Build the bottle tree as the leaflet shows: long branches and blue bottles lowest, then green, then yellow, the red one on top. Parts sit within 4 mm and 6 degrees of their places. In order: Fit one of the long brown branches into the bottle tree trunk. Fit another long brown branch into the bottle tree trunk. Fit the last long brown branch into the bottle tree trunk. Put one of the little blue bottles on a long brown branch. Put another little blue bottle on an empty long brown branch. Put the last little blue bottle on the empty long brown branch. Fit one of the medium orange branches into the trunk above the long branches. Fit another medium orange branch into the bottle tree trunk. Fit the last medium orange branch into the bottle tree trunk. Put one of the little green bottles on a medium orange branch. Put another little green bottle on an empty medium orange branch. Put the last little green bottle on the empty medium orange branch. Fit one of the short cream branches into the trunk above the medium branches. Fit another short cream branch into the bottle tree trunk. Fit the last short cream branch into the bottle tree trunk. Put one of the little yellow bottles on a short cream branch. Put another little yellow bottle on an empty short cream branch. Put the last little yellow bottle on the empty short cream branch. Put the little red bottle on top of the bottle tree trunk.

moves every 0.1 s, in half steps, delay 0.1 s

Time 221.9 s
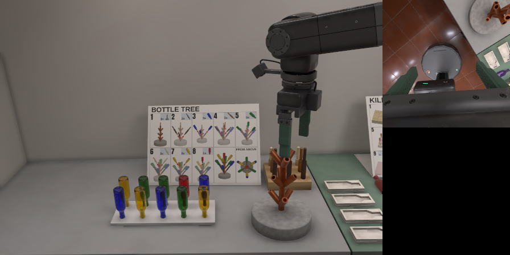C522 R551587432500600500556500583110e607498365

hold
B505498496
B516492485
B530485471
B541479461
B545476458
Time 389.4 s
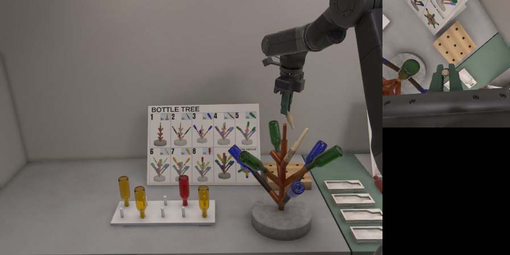C522 R572605536498599514564491576009e585515444

R451450409485502474500
R437464410485500474500
R423482418486500478500
R414498425488502481500
R409518436492500486500
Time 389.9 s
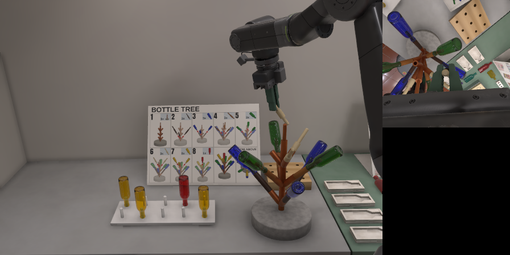C522 R557595513520598501562487577009e578510431

R410532446
R431536460
R457532470
R480522485
R495508494
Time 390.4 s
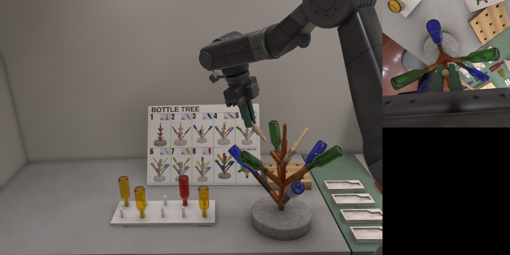C522 R539603503524597499562486578009e568512429

hold
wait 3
R503500500
hold
hold
hold
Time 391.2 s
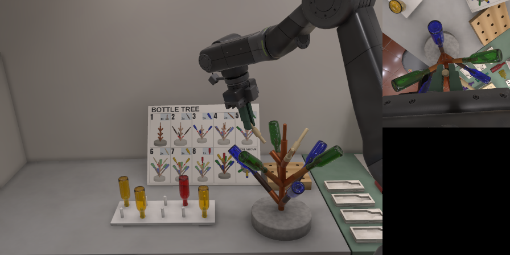C522 R538604502524597499562486578009e567512429

R508510494500502500504
R514522489
R519524488
R520522487
R517518489
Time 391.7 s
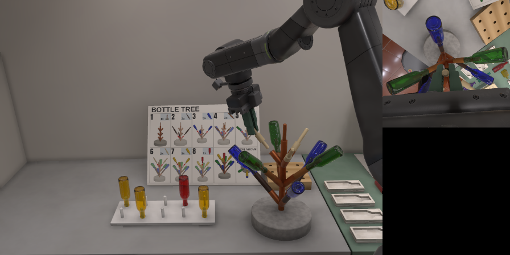C522 R541608501524597498562486577009e568512429

R515516490
R517518489
R519522488
R516518488
R513512490
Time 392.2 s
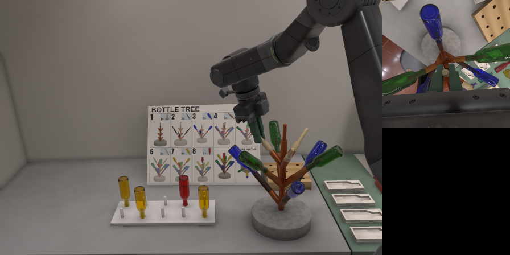C522 R546614498524597498562486577010e569511428

R508506494
hold
hold
R502498499500500500500
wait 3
R500500497500500500518
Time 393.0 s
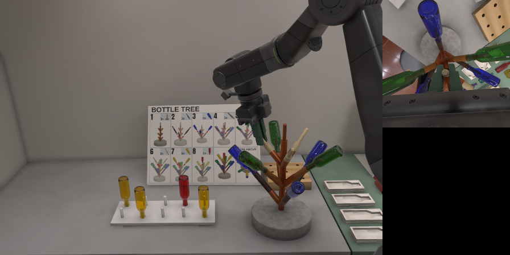C522 R547615498524597499562486577009e570511428

hold
hold
hold
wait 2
R502496499
R496480498
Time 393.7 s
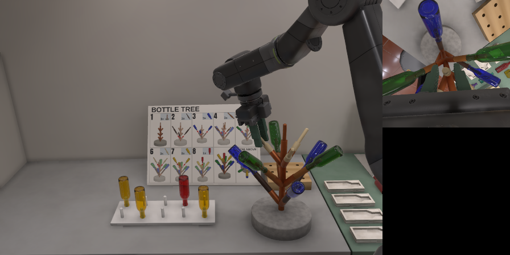C522 R547615498524597498562486577027e570511428

R492458499499500498500
R486446498
R484444500
R472462509
R453490521501500502500
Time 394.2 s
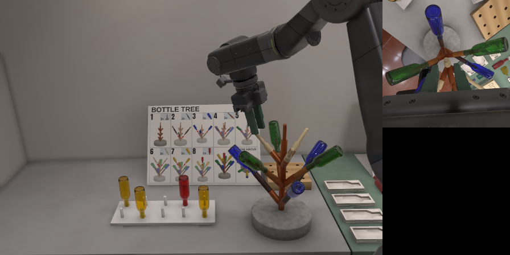C522 R544605498524597498562486577027e571510426

R428516531503498508500
R409526536505496513500
R402530536508496519500
R397534534510496523523
R397536530513496526500
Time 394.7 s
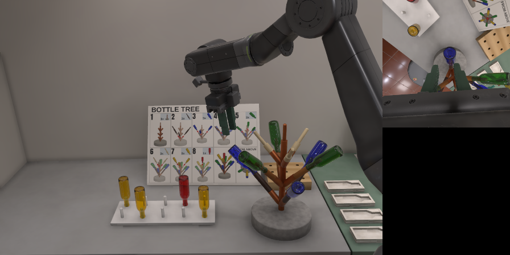C522 R521609507514599503562489578027e561517432

R395538529513496526500
R394538524513494526500
R395540521513494526500
R395540519513496526500
R394542514513496526500
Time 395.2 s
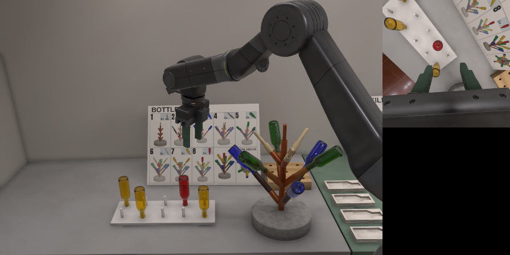C522 R493620514491599513560495580050e550525437

R395544511513494526500
R395544506513494526500
R398544503514496525500
R398546499514496525500
R399548495512496521500
